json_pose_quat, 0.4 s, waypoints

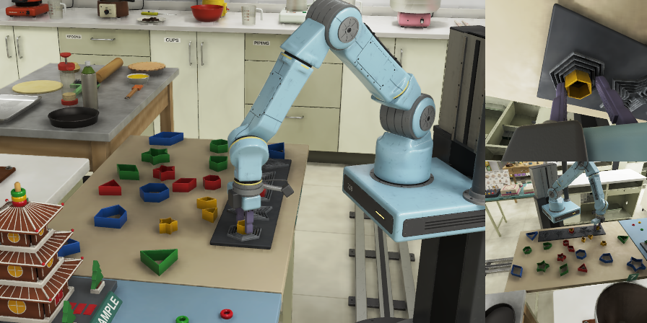R 531 157 834, 0 0 -100, 13 -99 0, 41. Base. Camera 919 1495 1527, -25 -90 -36, -96 27 0
{"arm": {"position": [0.531, 0.157, 0.834], "rotation": [0.002, -0.998, -0.066, 0.002], "gripper": 0.041}, "base": [0.000, 0.000, 0.000]}

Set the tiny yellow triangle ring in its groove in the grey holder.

{"arm": {"position": [0.535, 0.150, 0.861], "rotation": [0.002, -0.998, -0.061, 0.002]}}
